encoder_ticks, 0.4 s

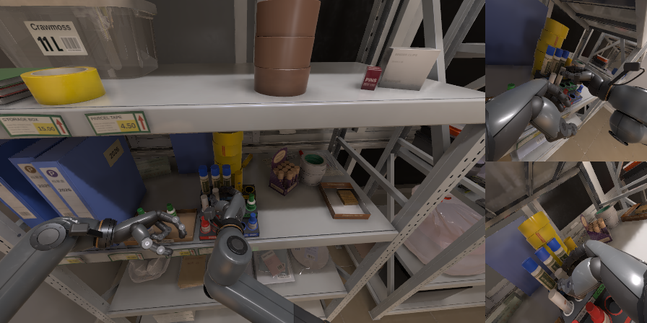R joints 18 11 -59 109 -45 -69 143, 530 103 1124, 66 69 -31, 72 -69 0, 14, tips 18 33 123, 25 64 125, 6 62 124, -14 43 56. L joints -22 49 17 136 106 -63 20, 387 191 1104, -27 -82 -50, -95 31 0, 35, tips 17 -21 124, 26 -72 125, 6 -73 125, -13 -40 66. Torso joints 764. Base. Camera 138 5 1535, 81 4 -58, 5 -100 0
2256,2169,1378,3292,1538,1265,3680,14,18,33,123,25,64,125,6,62,124,-14,43,56,1793,2608,2242,3597,3254,1335,2277,35,17,-21,124,26,-72,125,6,-73,125,-13,-40,66,764,0,0,2048

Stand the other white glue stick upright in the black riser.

2246,2173,1374,3281,1527,1278,3695,0,20,45,119,24,55,122,6,58,122,-13,43,56,1793,2608,2242,3597,3254,1334,2277,35,17,-21,124,26,-72,125,6,-73,125,-13,-41,66,764,0,0,2048
